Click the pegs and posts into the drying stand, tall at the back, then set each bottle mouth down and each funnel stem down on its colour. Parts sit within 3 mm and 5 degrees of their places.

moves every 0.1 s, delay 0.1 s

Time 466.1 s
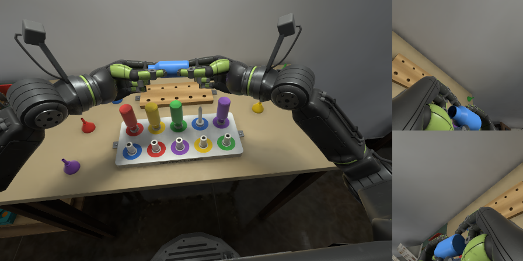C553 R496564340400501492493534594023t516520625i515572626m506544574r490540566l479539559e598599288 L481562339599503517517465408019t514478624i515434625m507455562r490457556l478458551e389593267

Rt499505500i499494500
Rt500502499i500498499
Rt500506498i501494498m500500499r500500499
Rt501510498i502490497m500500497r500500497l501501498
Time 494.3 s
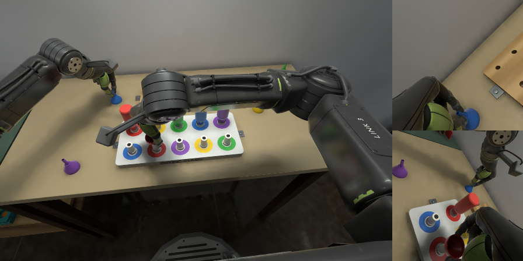C553 R475601323509600499437507577025t515519624i515572625m506545563r490542556l478542551e560563320 L428611377499600500494500400000t515464624i516446625m506456565r490458559l478459553e393572285

R501472499t500491500i500511500m500499506r500499504l500499503 Lr500499498
R503459499499501502500m500500506r500498507l501498506e499476502 Lt502494498i501506498
R505454501498502504500m500500506r500499504l500500503 Lt502495499i501504499m500500501r499500500l501500501
R509466504495505508500m500500505r500500504l500501503 Lt502497499m500501502r500501502l501501502
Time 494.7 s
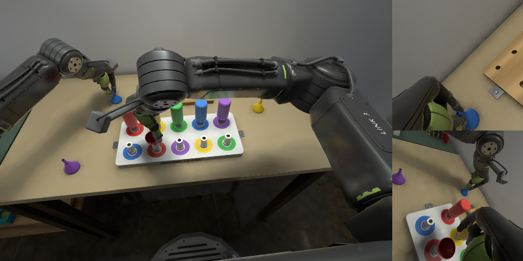C553 R476590323507600498437506577040t515509624i515584625m506544568r490541560l478540554e560557320 L428611377499600500494500400000t515464624i516446626m506455564r490457556l478458551e393572285

R512481506492507512500m500499504r500500502l500500502 L501497499t501497499i500503499m500501503r500501503
R514490507491508514500r500500502 L501486499499500499500t501498499i500502499m500501503r500501503l500501502
R514492507491508514500r500500502 L501472500499500498500i500501499m500500503r500501503l500501502
R513492507491508514500m500500501r500500502l501500501 L500459499499498492500t501496499i501503499m500500503l500501502
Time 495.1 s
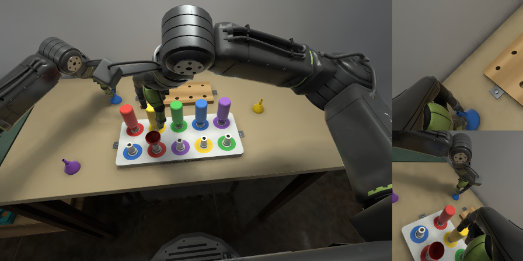C553 R479581325490599489444504583040t515509624i515584625m506544574r490541564l478540558e569557319 L428609377500600499494499400000t516465624i516445626m506456566r490458559l479459553e392571285

R513492506491508514500l501500501 L499451499498496486500t501493498i501507498m500500501r500500501
R513492506491508514500r500499501 L499450498498495484500t501492498i501508497m500500498r500499498l500499499
R514493507491508514500l500499501 L502453497498495483500m500500497l501499498
R514493507492507514500 L508463493498495483500m500500497r500499497
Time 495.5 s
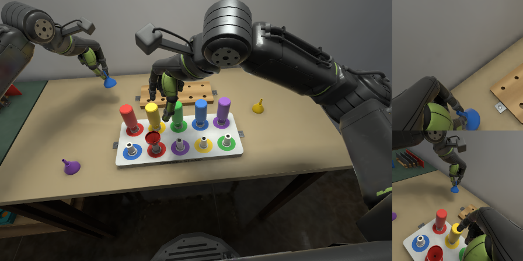C553 R484577328467592479454504589040t515509624i515584625m506543574r490541566l479540559e580564316 L429589376518598498499498400000t516464624i516446625m507456568r490459561l478460555e392565286

R514493506492508514500 L515472489497495482500m500500497r500499497l500499498
R513493506491508514500 L521481485497495482500l500499498
R513493506491508515500 L524488482498495483500e492505491
R513494506491508515500e521512485 L525492480498495483500m500499498l500500499e492509489
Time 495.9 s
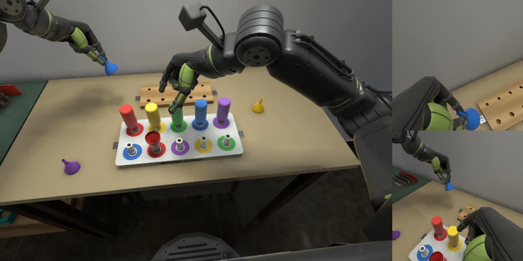C553 R488574330446580473464507593040t515509624i515584625m506543574r490540566l478539560e589571310 L435576372544590496505494400000t516464624i516446625m507456564r490457557l478458552e390564285

R513494505491507514500 L526492480498496483500e494512490
R514493506492508514500 L527492481498496482500
R513494506492508514500 L527493481497495482500
R513494506491508514500 L526493481497495483500
